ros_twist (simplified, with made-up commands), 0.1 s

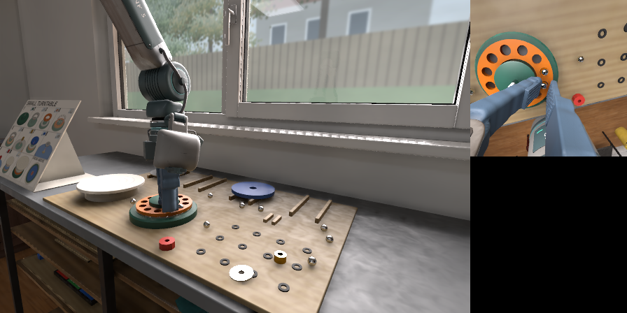R 431 -138 51, -7 -6 -100, -70 -71 10, 14. Camera 14 -411 251, 94 30 -19, 31 -95 3

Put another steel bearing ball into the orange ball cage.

twist: {linear: {x: -0.003, y: -0.026, z: 0.056}, angular: {x: -0.02, y: 0.00, z: -0.04}}
gripper: {position: 0.017}
